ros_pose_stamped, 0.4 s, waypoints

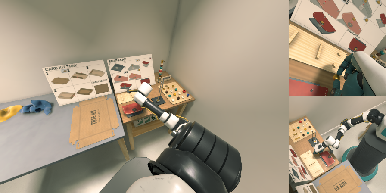R 465 -471 857, 5 -5 -100, 77 -63 6, 4, tips 18 32 106, 18 59 108, 6 43 68, -10 41 61, -21 40 55. Base. Head -47 43. Camera 70 -66 1434, 46 -53 -71, -73 -68 3
pose: {position: {x: 0.4652, y: -0.4706, z: 0.8570}, orientation: {x: 0.903, y: 0.428, z: 0.010, w: 0.031}}
gripper: {position: 0.0040}
thumb: {thumb_x: 0.0177, thumb_y: 0.0322, thumb_z: 0.1064}
index: {index_x: 0.0182, index_y: 0.0590, index_z: 0.1080}
middle: {middle_x: 0.0060, middle_y: 0.0434, middle_z: 0.0685}
ring: {ring_x: -0.0095, ring_y: 0.0414, ring_z: 0.0611}
little: {little_x: -0.0212, little_y: 0.0401, little_z: 0.0553}
base: {forward: 0.0000, left: 0.0000, turn_left: 0.000}
head: {pan: -0.822, tilt: 0.752}

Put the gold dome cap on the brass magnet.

pose: {position: {x: 0.4314, y: -0.3830, z: 0.8617}, orientation: {x: 0.903, y: 0.429, z: 0.009, w: 0.028}}
gripper: {position: 0.0020}
thumb: {thumb_x: 0.0175, thumb_y: 0.0334, thumb_z: 0.1053}
index: {index_x: 0.0184, index_y: 0.0562, index_z: 0.1068}
middle: {middle_x: 0.0059, middle_y: 0.0436, middle_z: 0.0692}
ring: {ring_x: -0.0096, ring_y: 0.0415, ring_z: 0.0610}
little: {little_x: -0.0209, little_y: 0.0402, little_z: 0.0553}
